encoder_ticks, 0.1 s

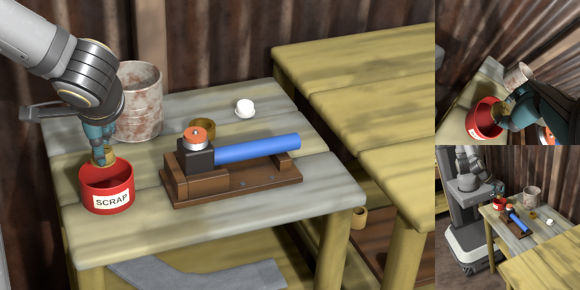R joints 10 -9 4 140 50 50 -108, 336 77 87, 0 0 -100, 36 93 0, 14, tips 13 21 104, 14 56 105, 5 37 53. Torso joints 340. Base. Camera 214 -709 666, 29 76 -59, 94 -35 1
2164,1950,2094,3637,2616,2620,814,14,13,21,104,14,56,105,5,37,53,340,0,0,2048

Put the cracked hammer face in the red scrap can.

2161,1969,2094,3639,2628,2604,796,0,15,40,98,16,37,98,5,37,53,340,0,0,2048
